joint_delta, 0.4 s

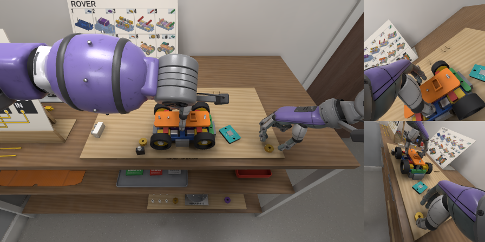R joints 110 80 -98 112 105 -42 -22, 439 -258 854, -13 12 -98, 70 71 0, 33, tips 15 23 124, 24 71 126, 6 71 125, -10 40 67. L joints 117 24 -97 114 47 -87 93, 501 1 893, -1 3 -100, -100 -1 1, 64, tips 15 -7 124, 24 -86 125, 6 -87 125, -10 -41 61. Torso joints 380. Base. Head 0 50. Camera 179 0 1255, 64 0 -77, 0 -100 0

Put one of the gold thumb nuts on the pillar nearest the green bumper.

R500500500500500501500501t500500500i500500500m500500500r500500500 L544573522528551485489492t500493500i500506500m500505500r500501505 B500500500
